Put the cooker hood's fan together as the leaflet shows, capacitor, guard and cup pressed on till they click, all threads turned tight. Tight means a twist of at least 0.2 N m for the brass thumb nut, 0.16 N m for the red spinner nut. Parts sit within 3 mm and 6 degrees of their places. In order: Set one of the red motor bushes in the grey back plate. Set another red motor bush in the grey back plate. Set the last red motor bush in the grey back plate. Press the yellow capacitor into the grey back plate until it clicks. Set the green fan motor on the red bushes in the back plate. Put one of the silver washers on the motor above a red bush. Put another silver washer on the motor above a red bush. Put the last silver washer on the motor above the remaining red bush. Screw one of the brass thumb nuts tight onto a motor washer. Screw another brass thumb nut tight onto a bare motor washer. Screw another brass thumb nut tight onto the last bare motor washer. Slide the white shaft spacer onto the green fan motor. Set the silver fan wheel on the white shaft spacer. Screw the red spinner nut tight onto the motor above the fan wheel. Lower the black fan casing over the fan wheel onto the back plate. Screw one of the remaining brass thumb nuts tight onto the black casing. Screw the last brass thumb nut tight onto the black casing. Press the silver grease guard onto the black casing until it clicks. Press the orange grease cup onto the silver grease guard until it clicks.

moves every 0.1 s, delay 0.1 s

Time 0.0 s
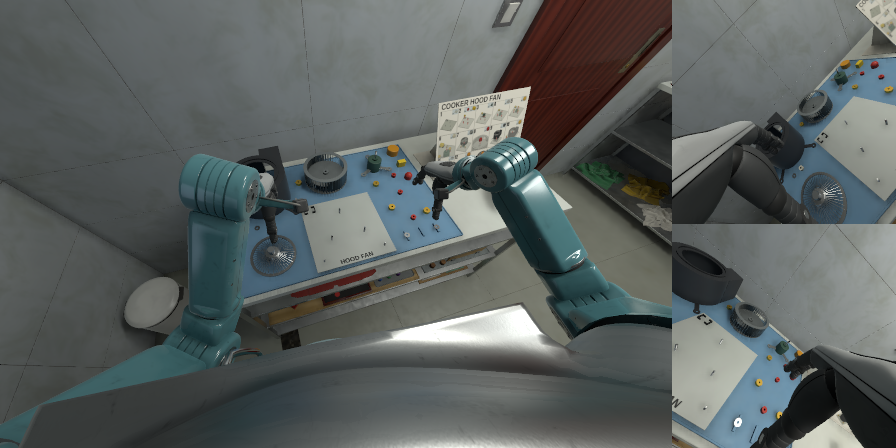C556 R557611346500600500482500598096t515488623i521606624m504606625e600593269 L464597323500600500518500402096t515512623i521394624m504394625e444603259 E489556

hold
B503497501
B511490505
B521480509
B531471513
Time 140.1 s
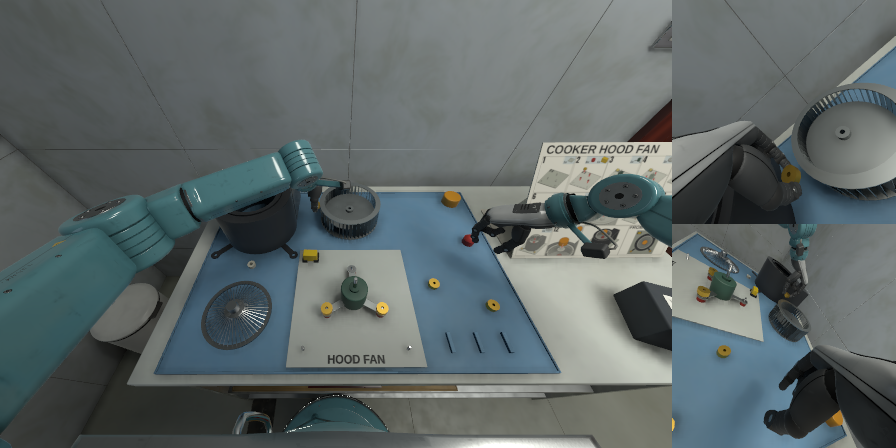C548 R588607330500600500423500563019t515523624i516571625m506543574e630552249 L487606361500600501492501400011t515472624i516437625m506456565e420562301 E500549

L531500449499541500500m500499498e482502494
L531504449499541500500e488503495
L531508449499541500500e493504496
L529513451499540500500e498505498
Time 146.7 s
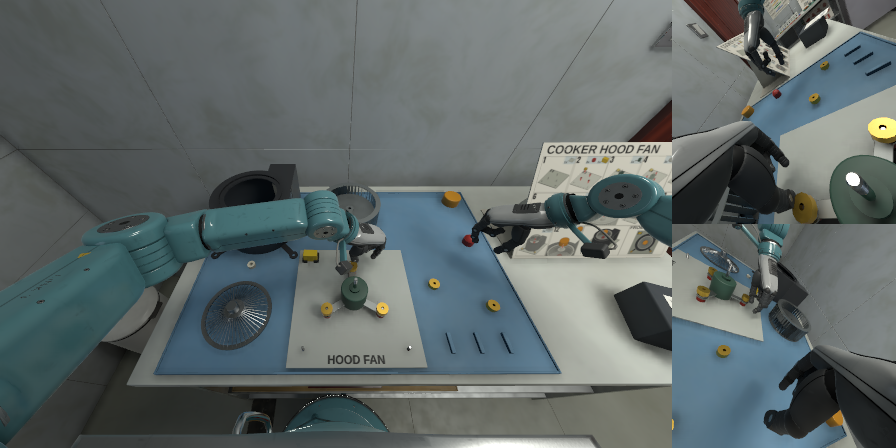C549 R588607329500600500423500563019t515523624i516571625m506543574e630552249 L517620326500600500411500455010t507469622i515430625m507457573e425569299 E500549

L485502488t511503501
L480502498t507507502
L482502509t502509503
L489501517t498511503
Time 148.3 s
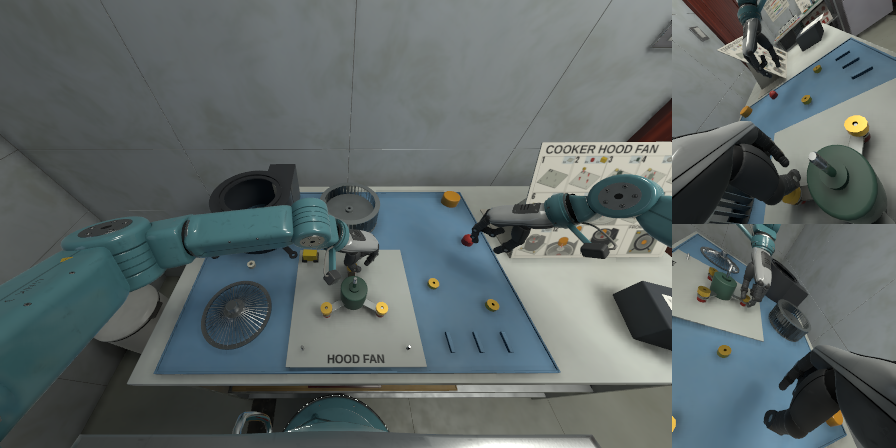C548 R588607330500600500423500563019t515523624i516571625m506543574e629552249 L512620324501600500411501455001t525460620i515430625m507457573e419569298 E500549

L485502515t492520505
L473503505t485521505
L476504491t481523505
L495507477t476522503
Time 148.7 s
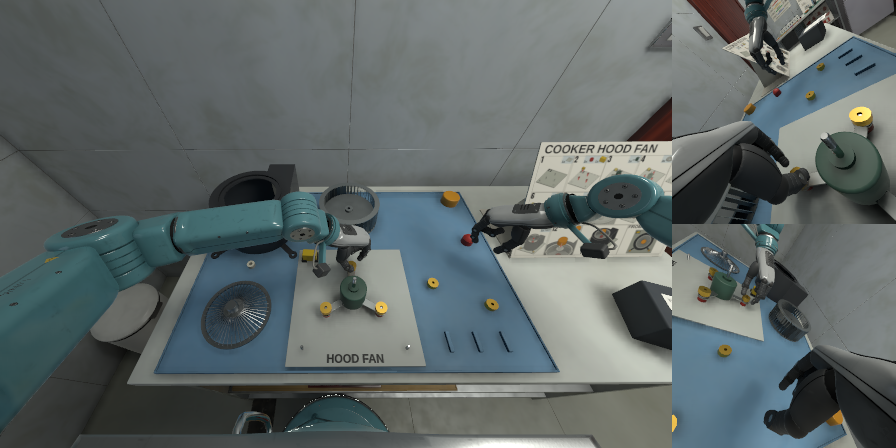C548 R588607330500600500423500563019t515523624i516571625m506543574e630552249 L505620325500600500411500454020t520478625i515429625m507457573e414568296 E500549

L518502479t492502500
L523501493t500493499i502506499
L510499515
L493500530i500501500m500500501e501490505
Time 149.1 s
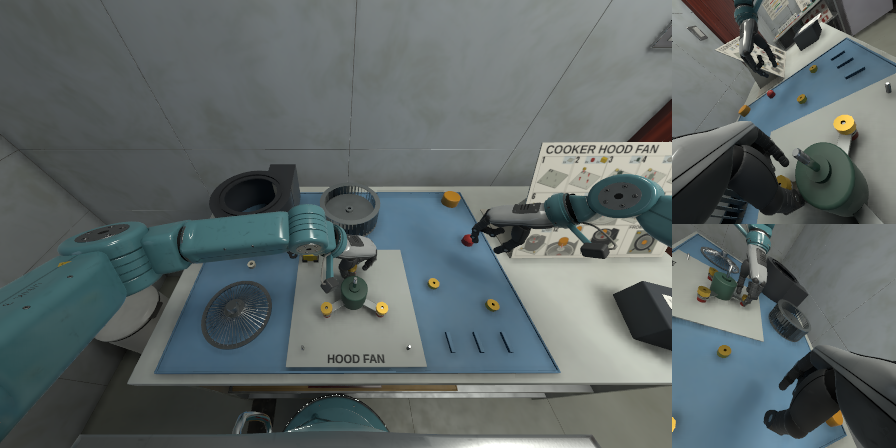C548 R588607330500600500423500563019t515523624i516571625m506543574e630552249 L511621323500600500411500455020t514479624i516431625m507457573e419570297 E500549

L489500525t501497500
L494499513
hold
hold
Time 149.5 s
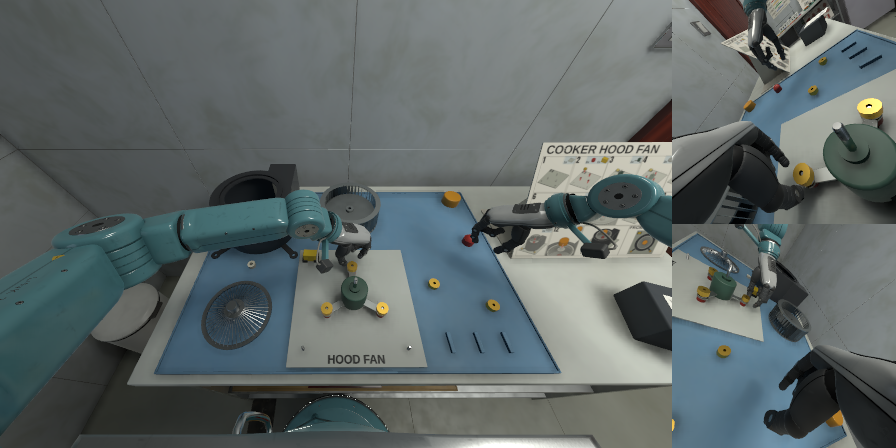C549 R588607329500600500423500563019t515523624i516571625m506543574e630552249 L509620329500600500411500455018t515476624i515431625m507457574e418567298 E500549

L490500495
L484501489
L495501478
L511501471
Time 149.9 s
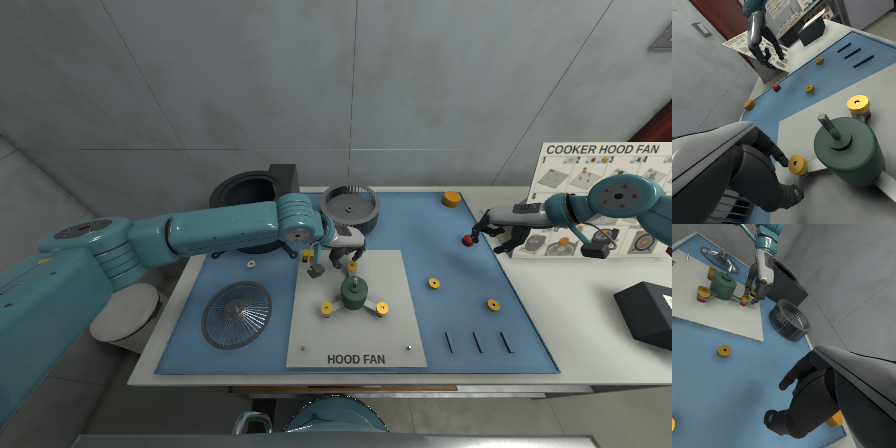C549 R588607330500600500423500563019t515523624i516571625m506543574e630552249 L505621324500600500411500454018t515476624i515428625m507457574e413568296 E500549

L521501482
L519500501
L505500521
L490500529
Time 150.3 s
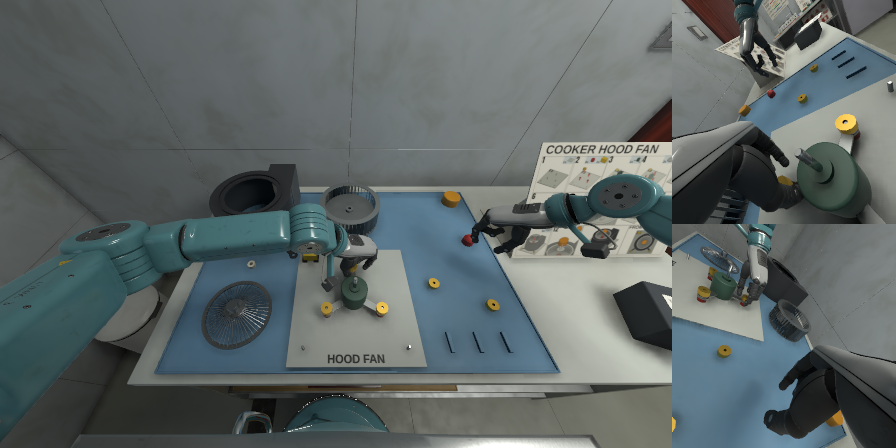C548 R588607330500600500423500563019t515523624i516571625m506543574e630552249 L512621322500600500411500455017t515476624i515430625m507457574e418570297 E500549

L480500518
L480500500t495495499
L495500479t499498499e489501496
L511500471e503503499
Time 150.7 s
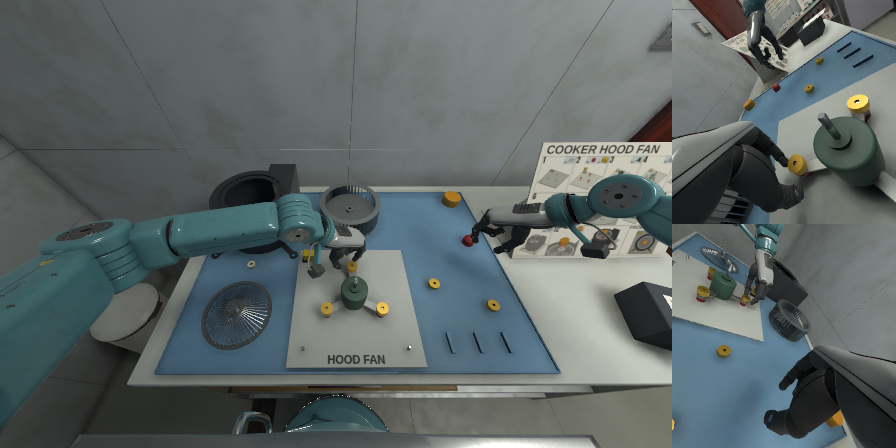C549 R588607329500600500423500563019t515523624i516571625m506543574e630552249 L505621324500600500411500454018t515475624i514428626m507457574e413568296 E500549

L521500481
L519501501t500501501
L505501521
L489500529
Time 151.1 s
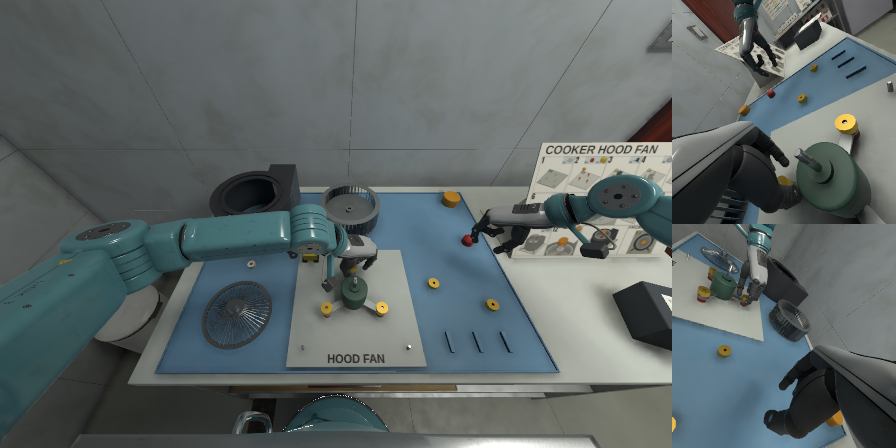C548 R588607330500600500423500563019t515523624i516571625m506543574e630552249 L512621322500600500411500455018t515476624i515430625m507457574e418570297 E500549

L480499518
L480499500t496495499
L495500479t499498499
L511500471
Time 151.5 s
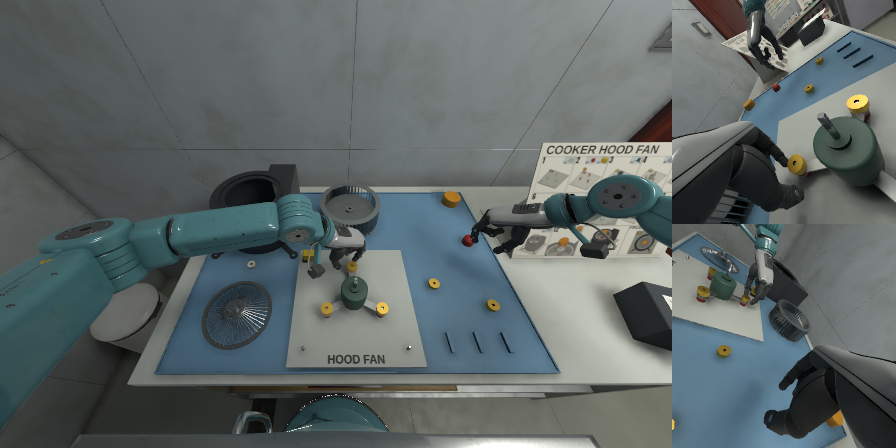C549 R588607330500600500423500563019t515523624i516571625m506543574e630552249 L505621326500600500411500454018t515476625i515430625m507457574e414568296 E500549

L520501482
L519501501
L505500521
L490500529
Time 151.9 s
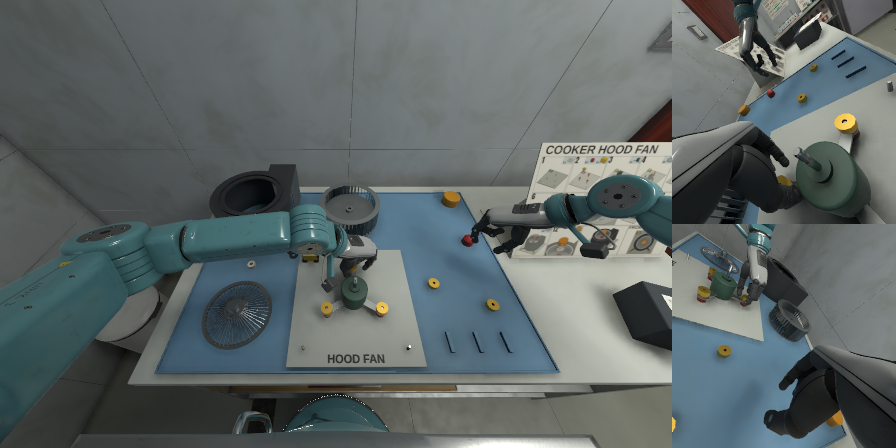C549 R588607330500600500423500563019t515523624i516571625m506543574e629552249 L511621323500600499411500455019t516477624i515430625m507457574e419570297 E500549

L480499518e486492500
L480499501
L495500480
L511500471
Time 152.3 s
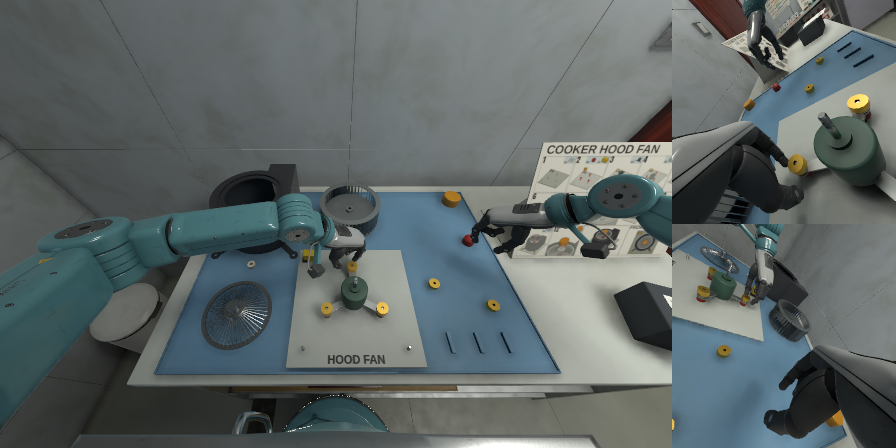C549 R588607329500600500423500563019t515523624i516571625m506543574e630552249 L505621324500600500411500454019t515476624i515429626m507457574e413568296 E500549

L520500482
L519501501
L505500521
L491500529500499500500
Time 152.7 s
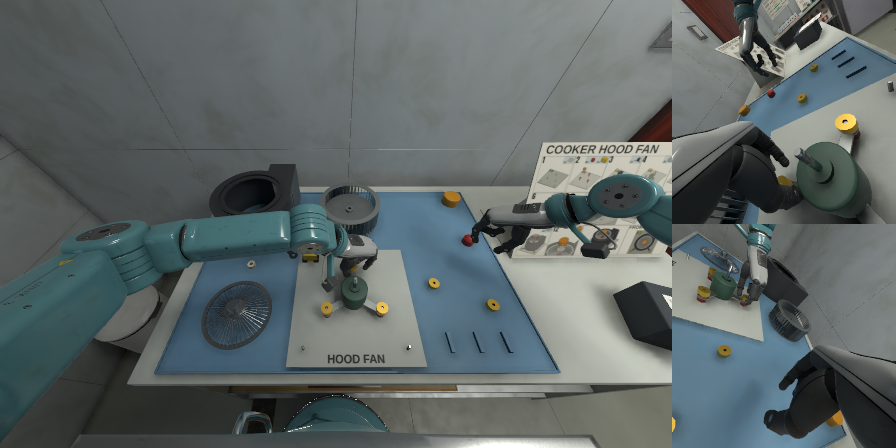C548 R588607330500600500423500563019t515523624i516571625m506543574e630552249 L512621322500600500411500455018t515476624i515430625m507457574e418570297 E500549

L489499521501494500500
L495499507501487500500t495494499
L499501493500477500500
L499501488500469500500t500498500e506514495
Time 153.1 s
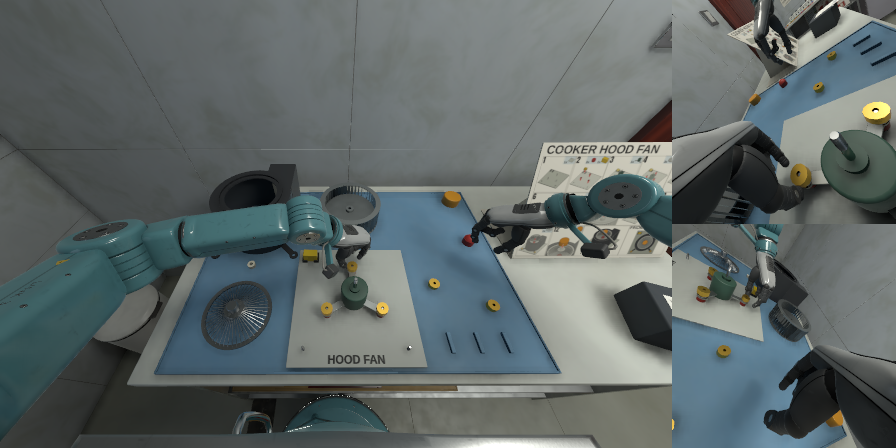C549 R588607329500600500423500563019t515523624i516571625m506543574e630552249 L509621328500600500418499443018t514477624i515430625m507457574e418569297 E500549

L499500490500472500500
L500500493501481500500t502500500i500502500
L500500497501490500500t501502500i500504500
Li500504500
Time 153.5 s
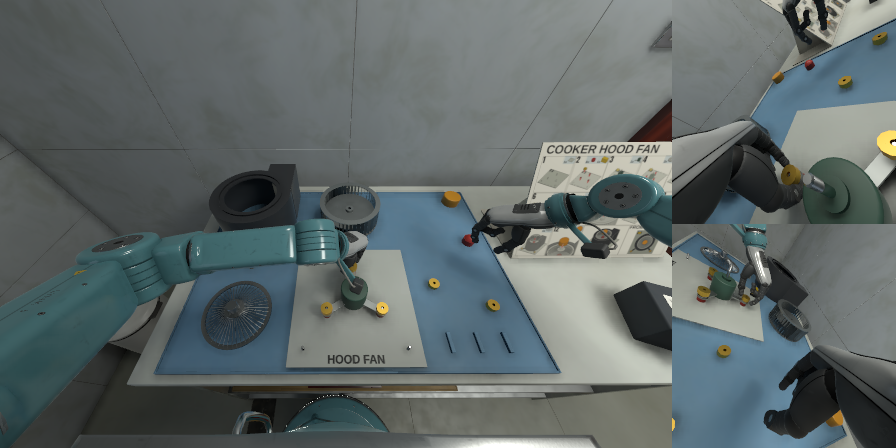C549 R588607329500600500423500563019t515523624i516571625m506543574e630552249 L508621324500600500443500418017t515476624i515432625m507457574e421575295 E500549

Li500505500
Li500505500
Li500505500
Lt501493499i501507498
L500500499t502482496i503516494m500500497
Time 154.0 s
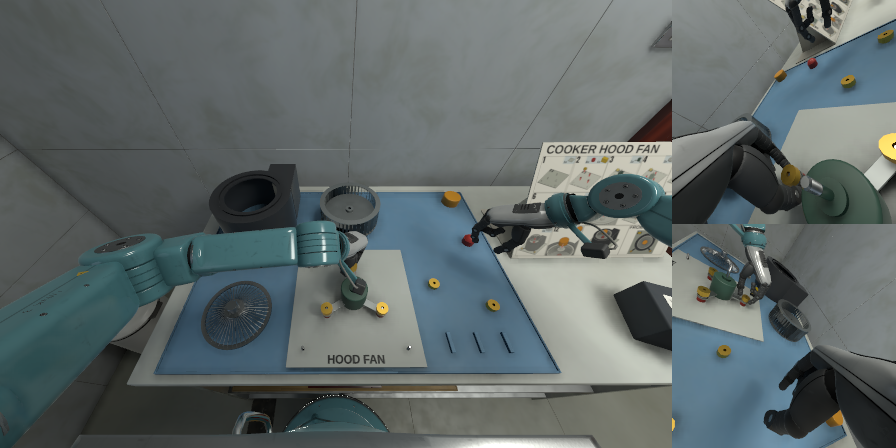C549 R588607329500600500423500563019t515523624i516571625m506543574e630552249 L508621324500600500444500417014t515476624i515437626m507457574e421575295 E500549

Lt503472491i505526488
Lt503473490i505528487m500500497
Lt503472489i506530486m500500497
Lm500500497
Lm500500497
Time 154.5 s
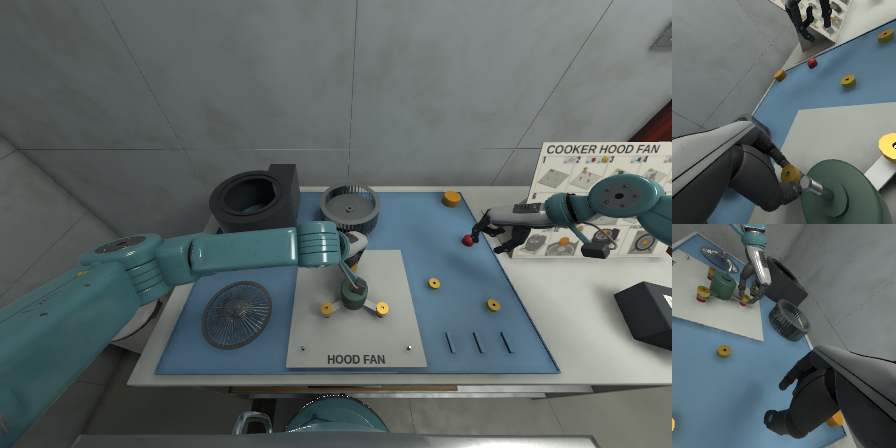C549 R588607329500600500423500563019t515523624i516571625m506543574e630552249 L508621324500600500444500417008t515471623i515438625m507456570e421575295 E500549

Lm500500497
hold
Lm500500497
hold
L500499499500501500500
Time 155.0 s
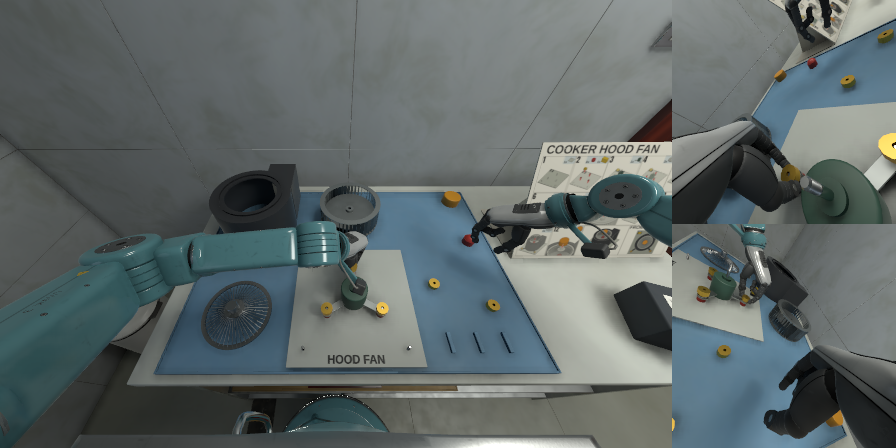C549 R588607329500600500423500563019t515523624i516571625m506543574e630552249 L508621324500600500444500417008t515470623i515438625m507456565e421575295 E500549

L500500499500508500500m500499498
L500500499499515500500
L500500499499521500500
L500500499500524500500
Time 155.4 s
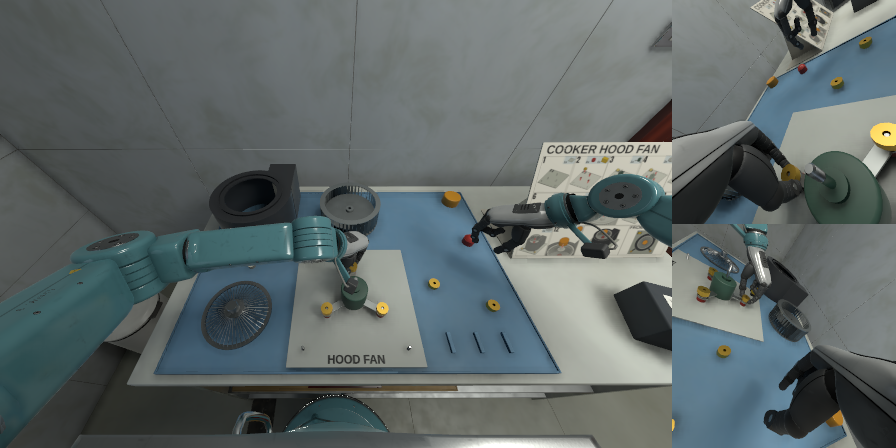C549 R588607329500600500423500563019t515523624i516571625m506543574e630552249 L508621324500600500432500427009t517470623i515438625m507455563e419574295 E500549

L500500499500525500500
L500500498499525500500
L501500498499525500500t499473490
L501500498500525500500e500486506
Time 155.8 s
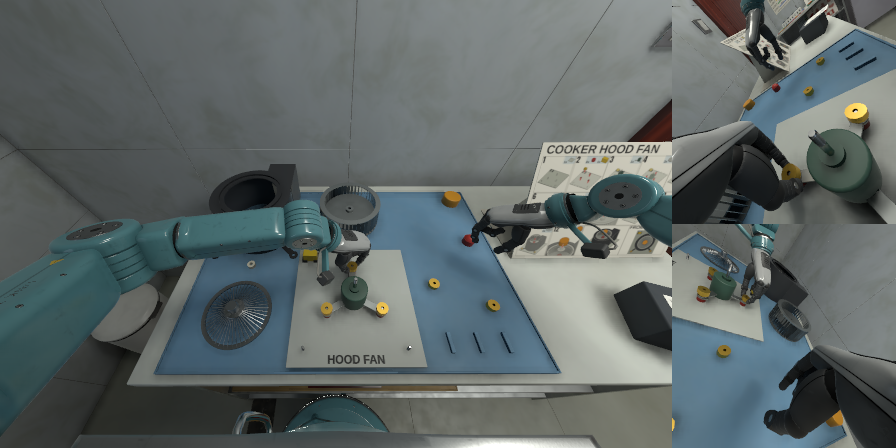C549 R588607329500600500423500563019t515523624i516571625m506543574e630552249 L508621324499600500410500455009t519470623i515438625m507455563e416569297 E500549

L500500498500519499500
L500499498499512499500
L500499498499509500500t497474490
L501500498500509500500
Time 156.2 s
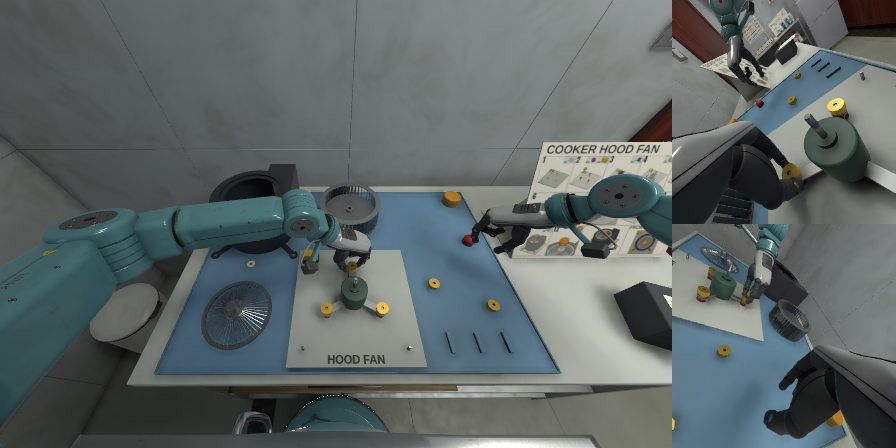C549 R588607329500600500423500563019t515523624i516571625m506543574e630552249 L508621324500600500402500479008t520470623i515438625m507455563e416565299 E500549

L501500498500509500500
L501499498500510500500t495474489i506531485
L501500498500510500500
L500500497500509500500
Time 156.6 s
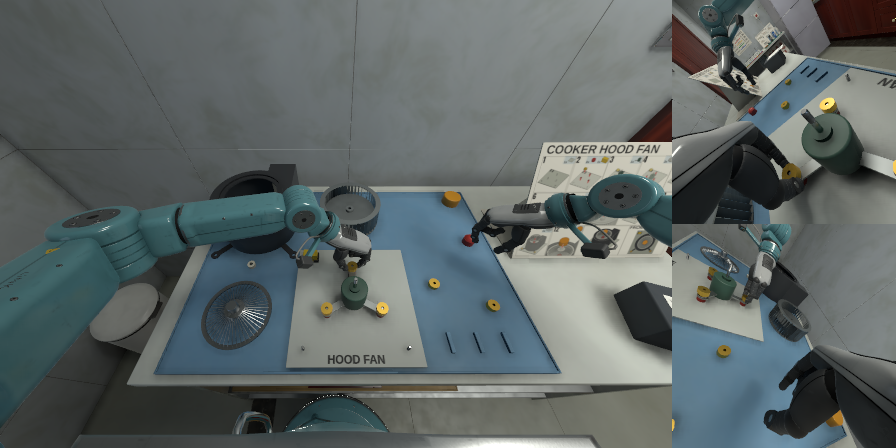C549 R588607329500600500423500563019t515523624i516571625m506543574e630552249 L508621324500600500400500490008t520470623i515438625m507455563e417564299 E500549

L500500498499509500500
L500500498499509500500
L500500498500509500500t494474489
L500500497500509501500
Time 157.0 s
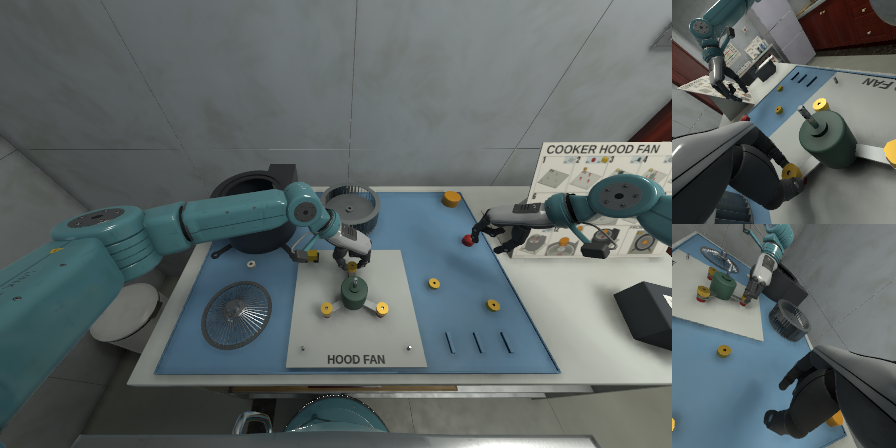C549 R588607329500600500423500563019t515523624i516571625m506543574e630552249 L508621324501600500400501504008t520470623i515438625m507455563e419565299 E500549

L500500500500499500500
hold
Lt493474489i506531485
hold
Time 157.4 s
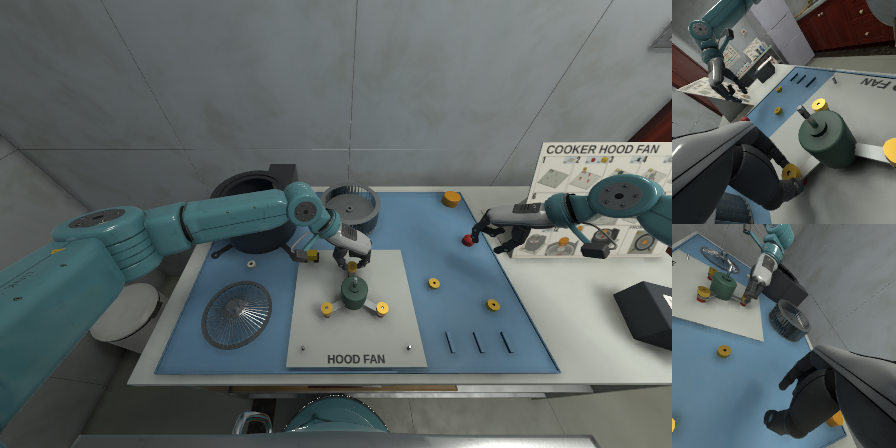C549 R588607329500600500423500563019t515523624i516571625m506543574e630552249 L508621324501600500400501502009t519470623i515438625m507455563e419565299 E500549

hold
L500500500500505500500
L500500500500510500500
L500500500500512500500t492474490
L500500500500511500500
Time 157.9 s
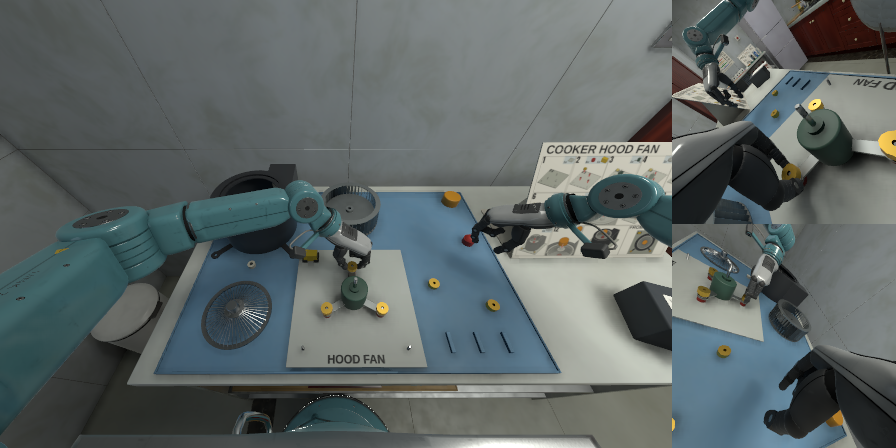C549 R588607329500600500423500563019t515523624i516571625m506543574e630552249 L509621324501600500401501513009t519470623i515438625m507455563e421565300 E500549

L500500500500507500500
hold
hold
L499499500t495480493i504525490
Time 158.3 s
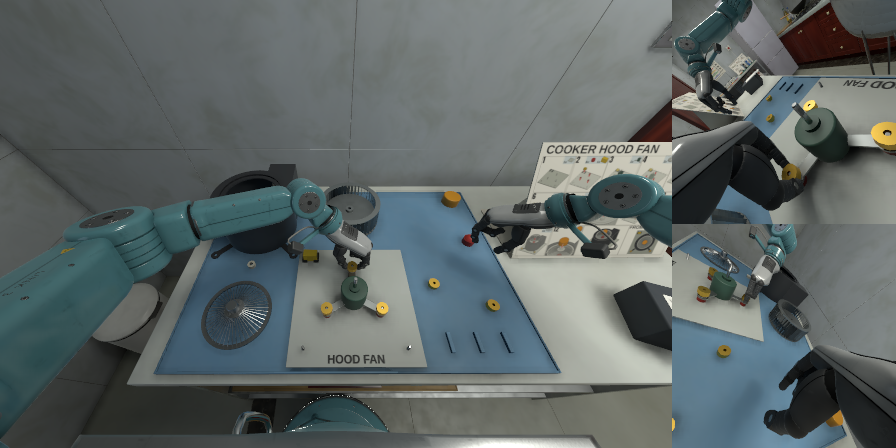C548 R588607330500600500423500563019t515523624i516571625m506543574e630552249 L509621324501600500402501518009t519470624i515438625m507455563e422565300 E500549

Lt497493498i501509497
L499499500t500501500i497500500
L500498502i493497500
L500498503t502502500i498498500
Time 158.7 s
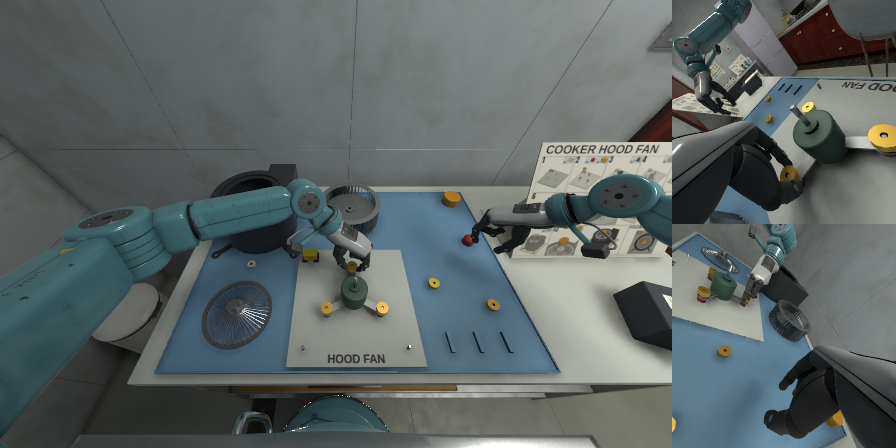C548 R588607330500600500423500563019t515523624i516571625m506543574e630552249 L508621324501600500402501519012t518472624i517435626m507455563e422565300 E500549

L500498501t501502500i499499499
L500497500t499505500i499495499m500500502
L500497500t498504500i499494499m500501506
L500495500t497503500i499496500
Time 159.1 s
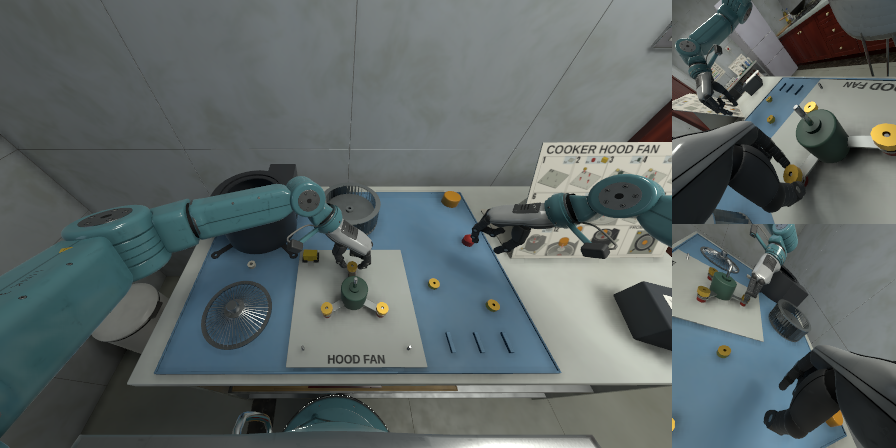C548 R588607330500600500423500563019t515523624i516571625m506543574e630552249 L508620324501600500402501519017t519475624i516432625m507455564e422565300 E500549

L500493500t497501501m499500506
L500490500500499500500m499500506
L498487502500497500500m500501504
L489483509500487500500m500500502
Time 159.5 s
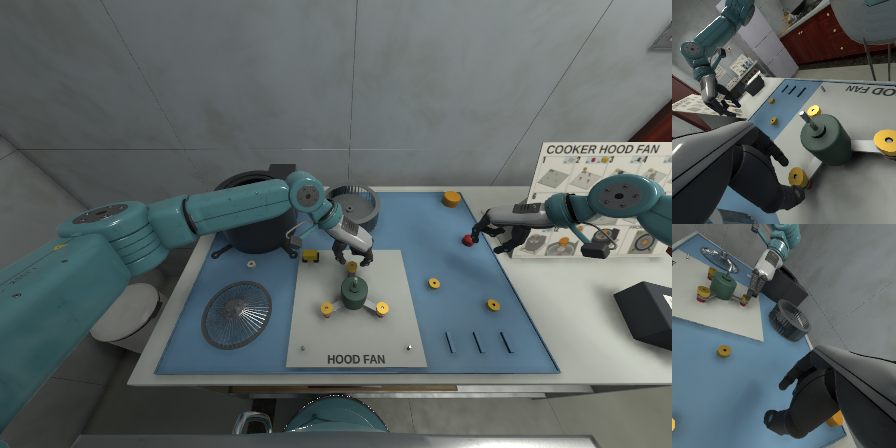C549 R588607329500600500423500563019t515523624i516571625m506543574e630552249 L508616324501600500402501518020t516477625i515429625m506457572e421564300 E500549

L481482516500476500500m500500501
L475484520500469500500e471484495
L473488522499467500500
L475493520499469500500
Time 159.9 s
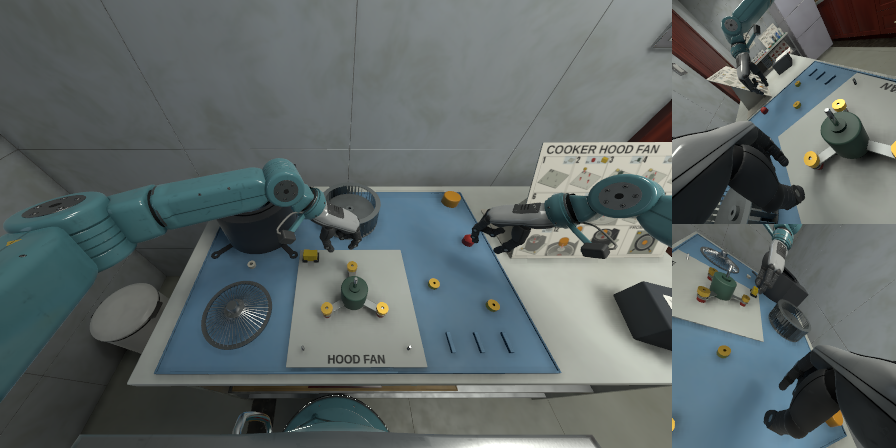C548 R588607330500600500423500563019t515523624i516571625m506543574e630552249 L498609333501600501403501476019t516477625i515429625m506457573e409557299 E500549

L480498517500474500500
L487503511500483500500
L493505506500490500500
L497504503
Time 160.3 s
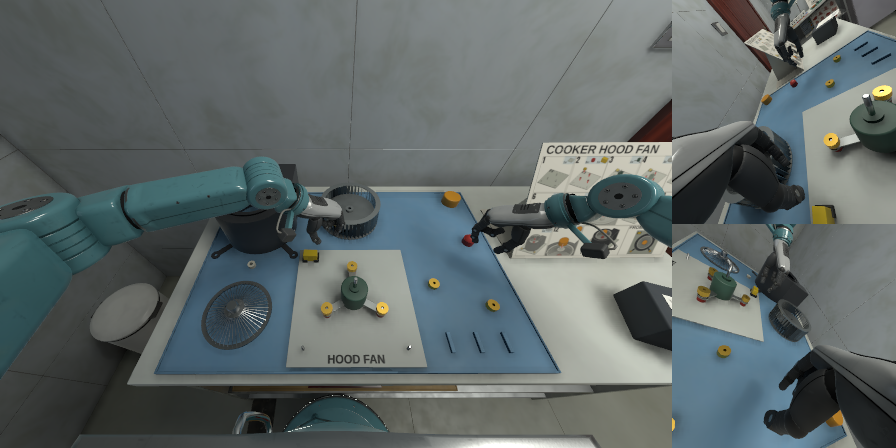C549 R588607330500600500423500563019t515523624i516571625m506543574e630552249 L492609338501600500414501450019t516477625i515429625m506457574e405557297 E500549

hold
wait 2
Lt499501500i500499501
Lt500508501i500490502
Lt500521501i500478501
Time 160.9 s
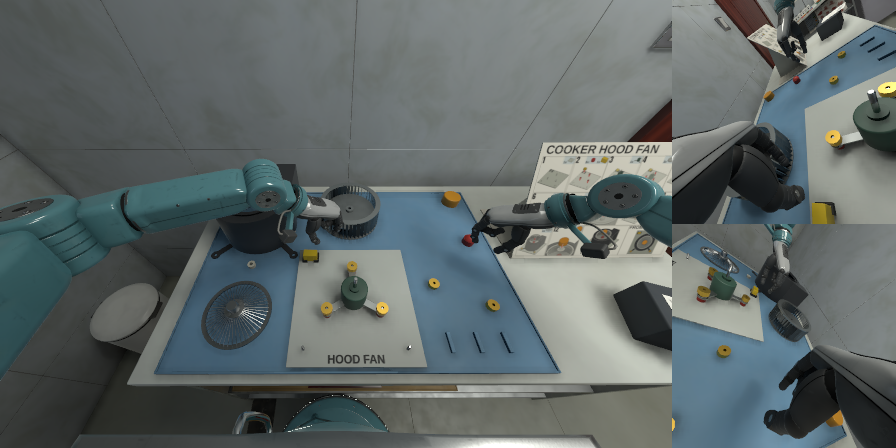C549 R588607330500600500423500563019t515523624i516571625m506543574e630552249 L492610338500600501414501449021t515478625i515427626m506457574e405557297 E500549

Lt500529499i500473498
Lt500526497i501477496
Li501487497
hold
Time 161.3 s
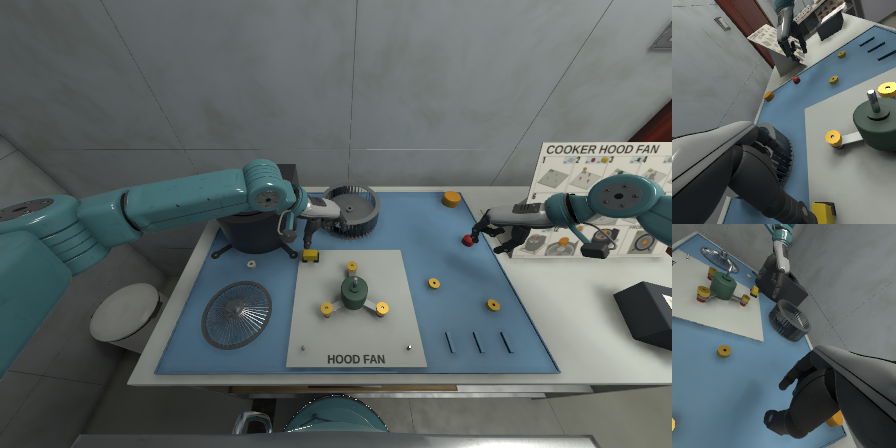C549 R588607330500600500423500563019t515523624i516571625m506543574e630552249 L492610338500600501414501449068t515510624i515396624m506457574e405557297 E500549

hold
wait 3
L499499500500499500500t500498501i500502501
L497494500500497500500t500489502i500513502
L494488499500493500500t500485501i500518498
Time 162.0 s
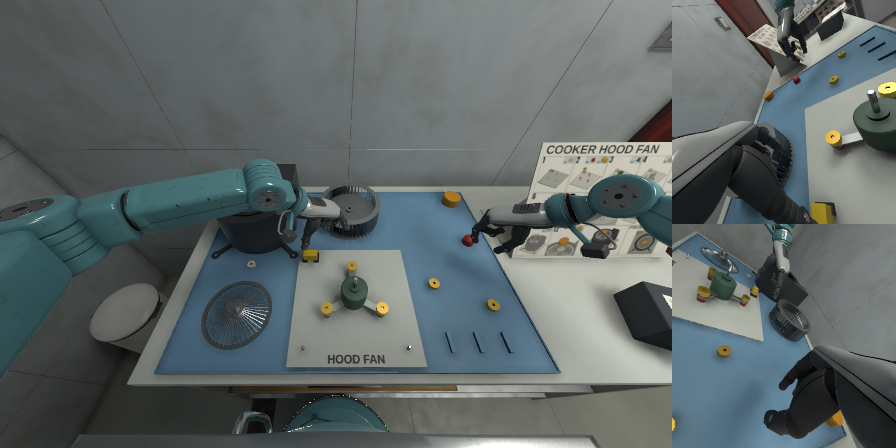C549 R588607330500600500423500563019t515523624i516571625m506543574e630552249 L492609338500600501415501448070t515511623i516396624m506457574e404557296 E500549

L487483497500483500500t500487498
L479480496500473500500t500491494i500510489
L473479495500467500500t500491488i500511485e485491493
L471481495499463500500t501490485i501510488e488491495
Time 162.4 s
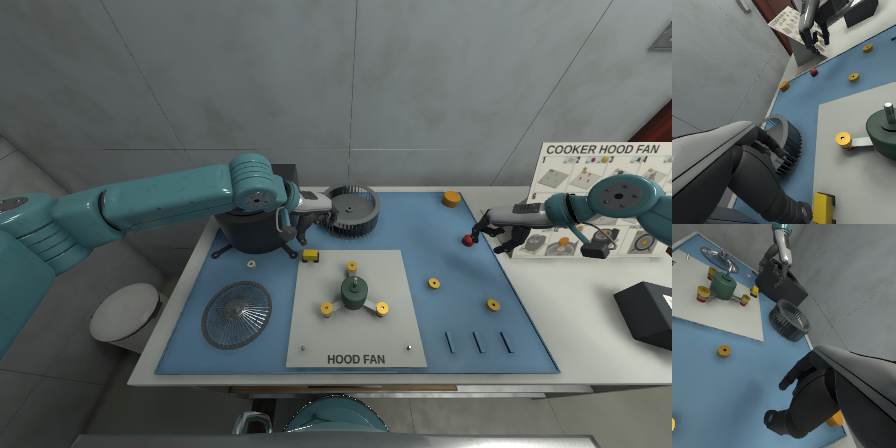C549 R588607330500600500423500563019t515523624i516571625m506543574e630552249 L486603337500600501429501430044t515495622i516415620m506457574e400555295 E500549

L470484495499461500500t501490488i501509494
L470486495500461501500t501488493i501507498
L469488494500461501500t500495497i501503498
L469490494499461500500i500502500
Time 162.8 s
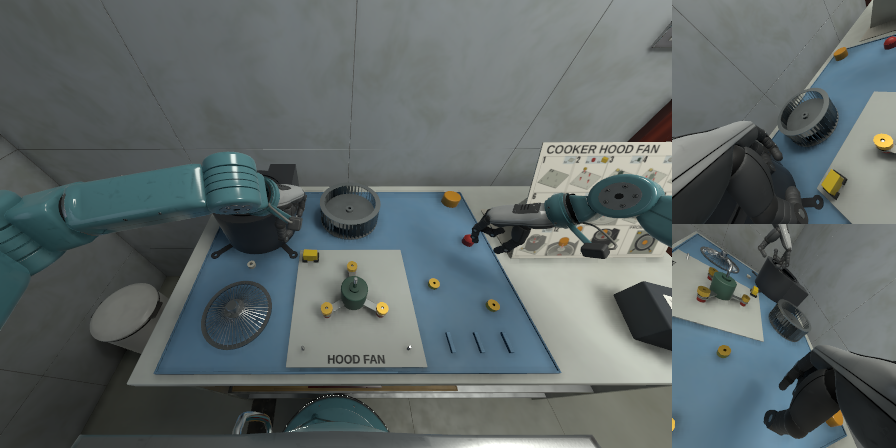C549 R588607329500600500423500563019t515523624i516571625m506543574e630552249 L473595335500600501477501403024t517481607i517428608m506457574e396553293 E500549

L469492494499461500500t500498500e504497503
L470494494499461501500e504491505
L470496494499461501500t500497500i500501500e504480506
L470499494499461501500t500495499i501506498m500500499e503472506
